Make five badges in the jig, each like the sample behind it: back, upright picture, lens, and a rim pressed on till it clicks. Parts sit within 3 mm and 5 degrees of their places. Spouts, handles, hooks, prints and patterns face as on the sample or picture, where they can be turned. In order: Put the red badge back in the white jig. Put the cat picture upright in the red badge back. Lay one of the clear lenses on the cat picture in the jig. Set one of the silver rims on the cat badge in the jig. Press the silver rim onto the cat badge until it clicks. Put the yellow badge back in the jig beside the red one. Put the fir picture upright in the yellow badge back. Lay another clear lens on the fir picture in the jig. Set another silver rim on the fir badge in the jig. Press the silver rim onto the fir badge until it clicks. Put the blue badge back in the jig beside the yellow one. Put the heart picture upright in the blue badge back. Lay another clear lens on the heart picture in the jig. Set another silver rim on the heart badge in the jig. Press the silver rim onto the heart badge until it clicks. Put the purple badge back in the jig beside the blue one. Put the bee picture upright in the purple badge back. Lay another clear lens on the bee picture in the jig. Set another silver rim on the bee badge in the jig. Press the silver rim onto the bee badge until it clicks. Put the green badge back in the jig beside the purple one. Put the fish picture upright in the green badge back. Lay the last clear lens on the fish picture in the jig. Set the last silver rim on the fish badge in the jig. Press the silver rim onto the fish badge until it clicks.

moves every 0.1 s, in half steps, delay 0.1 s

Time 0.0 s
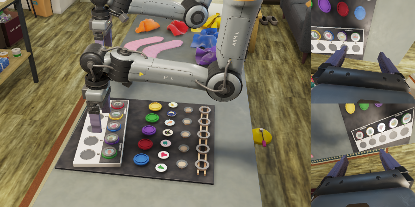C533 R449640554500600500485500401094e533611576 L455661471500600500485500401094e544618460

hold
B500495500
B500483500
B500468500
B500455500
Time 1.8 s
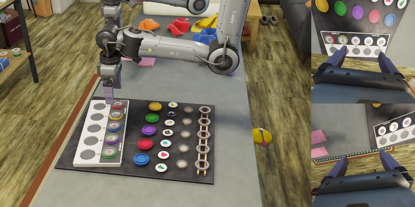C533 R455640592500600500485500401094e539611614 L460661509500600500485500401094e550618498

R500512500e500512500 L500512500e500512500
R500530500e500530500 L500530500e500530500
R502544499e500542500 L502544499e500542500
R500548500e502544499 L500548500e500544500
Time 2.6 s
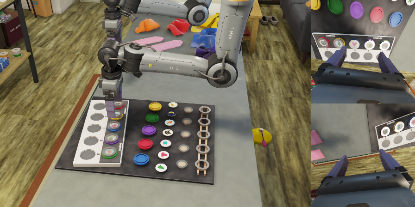C533 R455654592500600500485500401094e540623614 L461675509500600500485500401094e550630498

hold
hold
hold
hold
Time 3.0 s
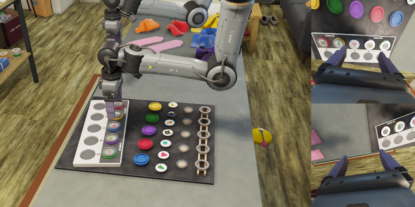C533 R455654592500600500485500401094e539625614 L460676509500600500485500401094e550633498

R500500506500504500500 L508504497500508500500
R503500516500510500500 L518506492500516500460
R505502526500516500500 L531510487500524500460
R505502534500520500500 L542514481500530500460
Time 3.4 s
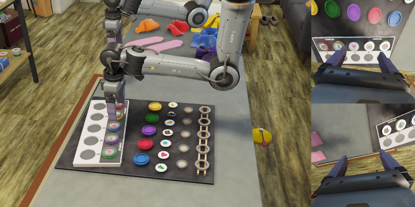C533 R456655594500600500480500402094e539626615 L463676508500600500477500403094e552633498

R507500544500524500500 L555522475500532500500
R508498552500530500500 L562528472500532500462
R508500554500532500500 L564534471500534500500
R508500552500532500500 L560538473500534500500
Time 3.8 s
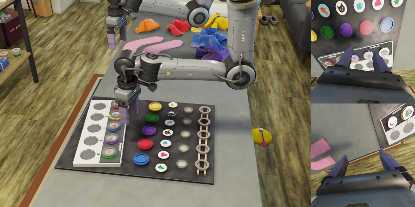C533 R457655603500600500464500407094e542627619 L474681503500600500457500410059e564632499

R510502552500532500500 L553542475499534498500
R508500552500532500500 L542544481500532500500
R506500547502528499500 L528542488500526500500
R505500539502522499500 L516538492500518500500
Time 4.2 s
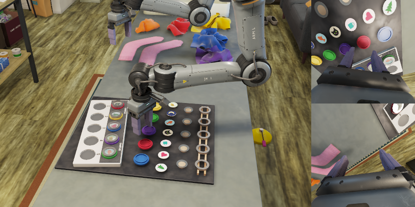C533 R459655616500600500440500420094e544627624 L486691498500600500433500426050e575630500

R504500528500516500500 L507526495
R503500520500510500500 L504516499500502500500
R501500510500506500500
R501500502500502500500
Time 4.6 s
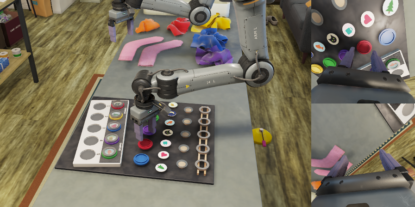C533 R460655621500600500431500427094e545627627 L488696497500600500429500430050e577630498

hold
hold
hold
L499508496
L498518494
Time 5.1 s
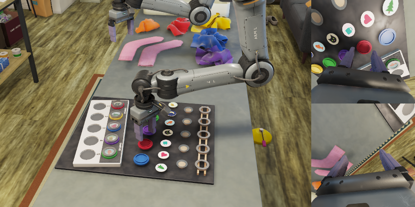C533 R460655621500600500431500428094e545627627 L488696497500600500429500430050e577630498

L499530496
L500536500
L502532499
L502524499
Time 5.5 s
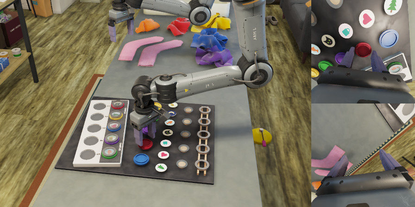C533 R460655621500600500431500428094e545627627 L487702496500600500429500430050e576630496

L500514500
L500508500
hold
L500506500500500500489
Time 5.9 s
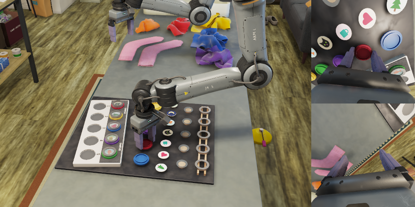C533 R460655621500600500431500428094e545627627 L487705496500600500429500430050e575630495

hold
hold
hold
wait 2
L503506501500500500495
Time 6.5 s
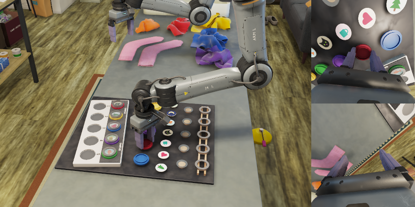C533 R460655621500600500431500428094e545627627 L487705496500600500429500430043e575630495

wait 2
L501494502
L498480505
L484466520
L469460538
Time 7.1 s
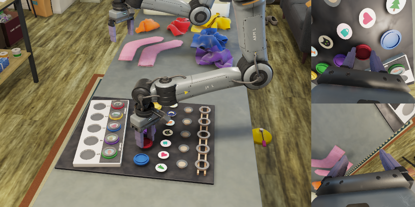C533 R460655621500600500431500428094e545628627 L487703497500600500429500430043e576630496

L451468559
L439480574
L433490582
L432496583
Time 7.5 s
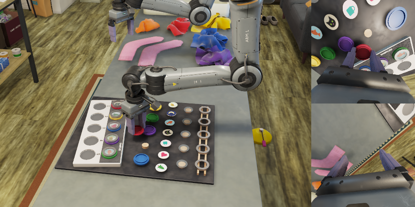C533 R460655621500600500431500428094e545628627 L477697509500600500429500430043e566632496

L432500585
L432500585
L434498584
L433498582
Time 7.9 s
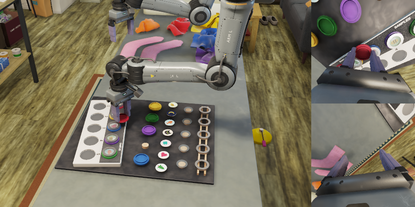C533 R460655621500600500431500428094e545628627 L462696527500600500429500430043e548632499

L433500582
L433502582
L438504579
L444506570
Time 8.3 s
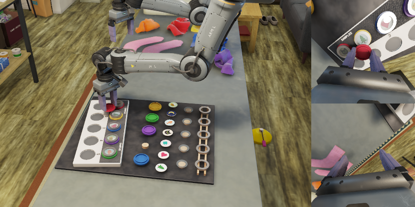C533 R460655621500600500431500428094e545627627 L448696546500600500429500430043e529628508

R500500500 L458512551
L473518533
L490518514
L498512505
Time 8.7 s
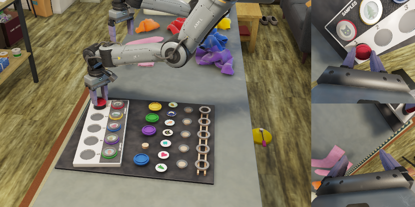C533 R460655621500600500431500428094e545627627 L438699557500600500429500430043e516621516

hold
hold
hold
hold
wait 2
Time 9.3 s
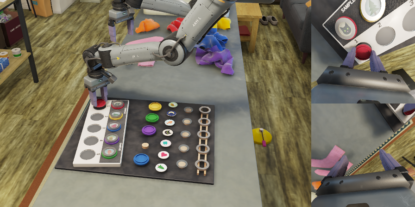C533 R460655621500600500431500428094e545627627 L438701558500600500429500430043e515620517

hold
L500510500
L499518498
L500516500
L500512500
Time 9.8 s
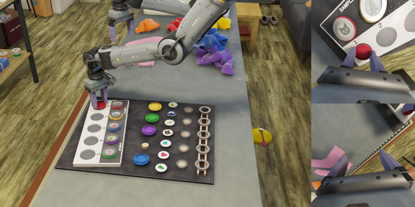C533 R460655621500600500431500428094e545627627 L438703558500600500429500430043e514619517

L500508500
L500506500
hold
hold
L500500500
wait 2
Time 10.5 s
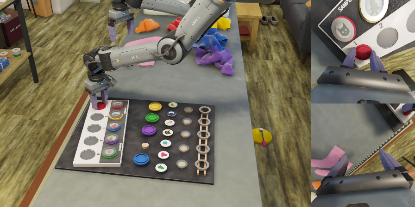C533 R460655621500600500431500428094e545627627 L438705558500600500429500430043e513619518

hold
L500500500500500500510
L500500500500500500509
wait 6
L499490498500502500500
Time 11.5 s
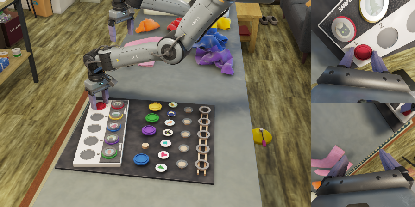C533 R460655621500600500431500428094e545627627 L438704558500600500429500430052e513619518

L502480495500504500497
L521472486500508500500
R500500500 L542468475500512500500
L563474463499514498500
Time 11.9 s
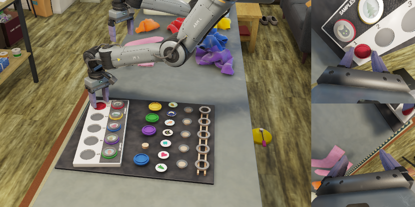C533 R459654621500600500431500428094e545627627 L439700556500600500427500432052e517622515

L577484452499514498500
L585492447500516500500
L589498446500516500500
L587500446499514498500
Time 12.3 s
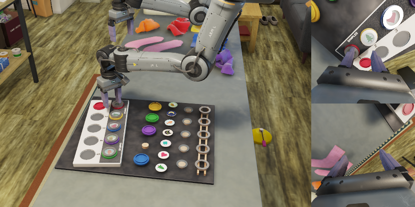C533 R460655621500600500431500428094e545627627 L455696547499600500420500441049e535630506

L585502447499514498500
L585502447500514500500
L586502449500516500500
L585500447499516498500
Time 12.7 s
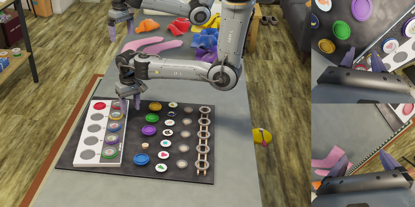C533 R460655621500600500431500428094e545627627 L474696535500600500414500450049e556633497

L583500448499514498500
L583504448500514500500
L583506448500514500500
L578512452500514500500
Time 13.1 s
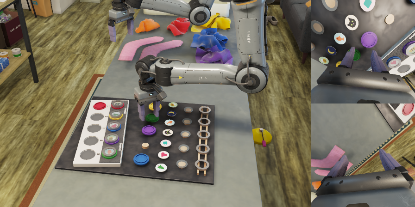C533 R460655621500600500431500428094e545627627 L493696523500600500408500460049e575630489

L568520457500514500500
L547526471499510498500
L524530485500508500500
L509524495
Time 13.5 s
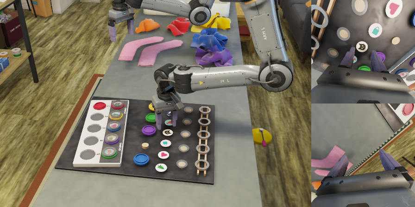C533 R460655621500600500431500428094e545627627 L507699515500600500405500469049e588624482

L503514497
hold
hold
hold
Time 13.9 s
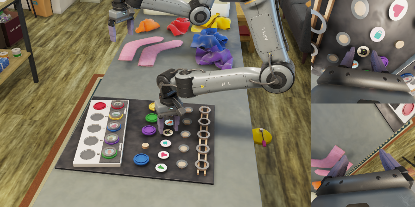C533 R460655621500600500431500428094e545627627 L509704513500600500404500471049e588624479

L500510500
L500518500
L500516500
L500508500
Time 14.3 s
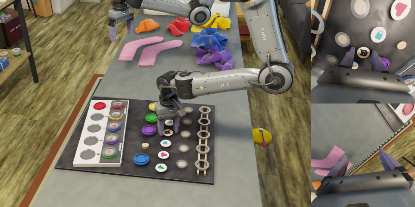C533 R460655621500600500431500428094e545627627 L509706514500600500404500471049e587624479

hold
hold
L498500501500502500489
hold
L500500500
